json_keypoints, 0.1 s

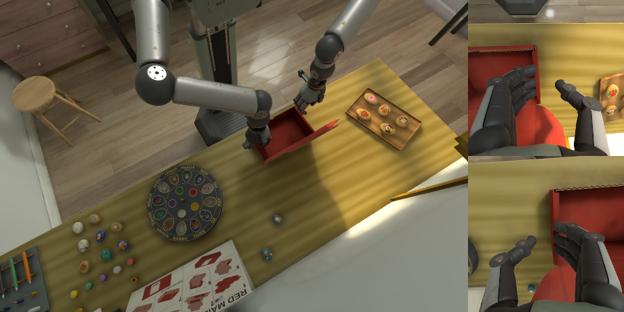R 510 -124 91, 0 3 -100, -2 100 3, 27, tips 0 -25 145, 23 20 145, 0 20 145, -23 20 145. L 483 139 132, 0 7 -100, 9 99 7, 30, tips 0 25 145, 23 -23 147, 0 -23 147, -23 -23 147. Base. Camera 805 -358 976, -31 13 -94, 49 87 -4
{"right": {"points": [509.5, -127.8, 211.2, 510.2, -147.8, 90.5, 509.3, -100.4, 92.0], "thumb": [0.0, -25.3, 145.1], "index": [23.0, 20.3, 145.2], "middle": [0.0, 19.8, 145.2], "ring": [-23.0, 19.5, 145.3]}, "left": {"points": [482.6, 130.8, 252.1, 485.3, 163.9, 134.1, 480.7, 114.0, 130.6], "thumb": [0.0, 24.7, 145.0], "index": [23.0, -23.0, 146.8], "middle": [0.0, -23.3, 146.7], "ring": [-23.0, -22.5, 146.7]}, "base": [0.0, 0.0, 0.000]}

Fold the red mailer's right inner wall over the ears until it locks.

{"right": {"points": [510.6, -128.8, 190.7, 510.7, -158.7, 70.8, 510.1, -99.7, 70.6], "thumb": [0.0, -25.1, 145.3], "index": [23.0, 29.8, 150.5], "middle": [0.0, 31.8, 150.2], "ring": [-23.0, 31.9, 150.5]}, "left": {"points": [485.2, 130.2, 251.7, 487.5, 163.3, 133.7, 482.9, 113.5, 130.2], "thumb": [0.0, 25.0, 145.1], "index": [23.0, -23.6, 147.3], "middle": [0.0, -23.8, 146.6], "ring": [-23.0, -22.6, 146.6]}, "base": [0.1, 0.0, 0.000]}
